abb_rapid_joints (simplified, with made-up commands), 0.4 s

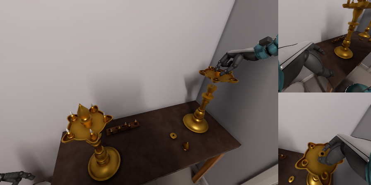R joints 49 60 10 71 73 -94 8, 502 -542 392, 11 49 -87, 98 -21 0, 12, tips 15 26 124, 15 62 126, 7 45 63. L joints -16 53 13 107 101 -59 -9, 362 315 149, -18 -65 -74, -96 26 0, 48, tips 15 -4 125, 15 -90 126, 6 -44 74. Torso joints 323. Base. Head -18 38. Camera 145 -27 652, 75 -24 -62, -31 -95 0
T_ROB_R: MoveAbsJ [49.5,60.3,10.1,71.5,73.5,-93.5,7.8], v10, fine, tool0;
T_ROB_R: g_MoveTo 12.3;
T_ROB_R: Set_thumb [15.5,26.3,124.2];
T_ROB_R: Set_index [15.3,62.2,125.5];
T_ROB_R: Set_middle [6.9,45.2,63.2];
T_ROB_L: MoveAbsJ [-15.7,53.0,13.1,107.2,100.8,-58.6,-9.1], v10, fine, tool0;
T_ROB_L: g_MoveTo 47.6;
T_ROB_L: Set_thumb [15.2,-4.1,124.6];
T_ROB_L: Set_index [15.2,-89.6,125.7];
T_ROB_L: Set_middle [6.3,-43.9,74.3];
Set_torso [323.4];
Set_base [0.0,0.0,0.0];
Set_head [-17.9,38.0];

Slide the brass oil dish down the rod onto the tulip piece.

T_ROB_R: MoveAbsJ [47.8,60.1,11.0,72.1,73.6,-93.0,7.7], v20, fine, tool0;
T_ROB_R: g_MoveTo 0.0;
T_ROB_R: Set_thumb [17.4,46.8,118.2];
T_ROB_R: Set_index [18.7,42.2,118.4];
T_ROB_L: MoveAbsJ [-15.7,53.0,13.2,107.2,100.8,-58.6,-9.1], v10, fine, tool0;
T_ROB_L: g_MoveTo 47.8;
T_ROB_L: Set_thumb [15.1,-4.2,124.6];
T_ROB_L: Set_index [15.2,-89.8,125.7];
T_ROB_L: Set_middle [6.3,-43.9,74.5];
Set_base [0.0,-0.3,0.0];
